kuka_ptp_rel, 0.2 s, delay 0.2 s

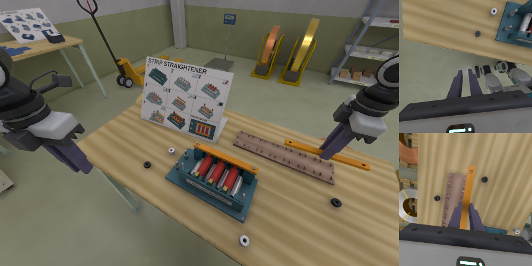R joints 89 61 -85 96 90 -95 -35, 475 -353 139, 1 -1 -100, -94 35 -1, 20. L joints 111 79 -99 128 101 -97 -135, 332 328 178, 0 0 -100, -7 -100 0, 18. Torso joints 348. Base. Camera 150 8 518, 70 7 -72, 10 -100 0

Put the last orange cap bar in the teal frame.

R: PTP_REL {A1 0.09, A2 -4.64, A3 -0.07, A4 5.02, A5 0.35, A6 0.26, A7 10.33}
R: GRIP(0.2)
